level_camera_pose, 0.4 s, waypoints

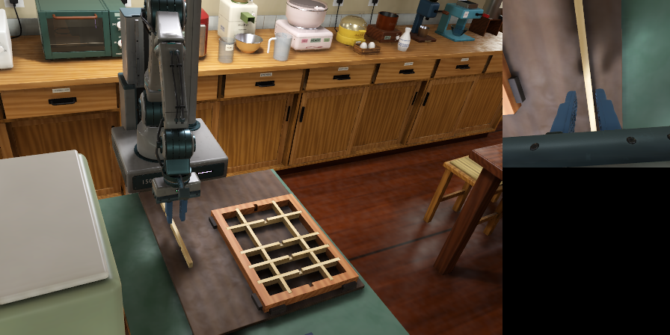R -109 765 858, 0 100 0, -92 0 -40, 23. Base. Camera 1627, 7 56 82, 99 -12 0
R473691465500600500408500460023 B500500500

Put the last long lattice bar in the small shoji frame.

R472699464500600500410500457023
